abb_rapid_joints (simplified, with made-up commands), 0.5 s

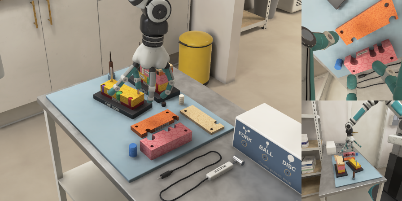R joints 44 40 97 -3 48 64, 440 -379 149, -10 3 -99, -26 -96 -1, 72, tips 0 -44 147, 113 -37 129, 26 36 147, -26 36 147, -110 -36 132. Torso joints 821. Base. Camera -431 -963 793, 70 46 -54, 55 -84 0
MoveAbsJ [43.7,40.3,97.4,-3.5,47.7,63.9], v10, fine, tool0;
g_MoveTo 72.3;
Set_thumb [0.0,-44.0,146.8];
Set_index [113.1,-36.8,128.9];
Set_middle [25.7,35.5,147.2];
Set_ring [-26.3,36.1,147.0];
Set_little [-110.3,-35.6,131.6];
Set_torso [821.1];
Set_base [0.0,0.0,0.0];

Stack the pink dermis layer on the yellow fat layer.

MoveAbsJ [51.8,52.0,84.8,-5.4,49.8,61.7], v300, fine, tool0;
g_MoveTo 72.7;
Set_thumb [0.0,-43.7,146.8];
Set_index [113.5,-37.1,128.5];
Set_middle [25.7,35.8,147.2];
Set_ring [-26.6,36.2,146.9];
Set_little [-113.7,-36.6,128.1];
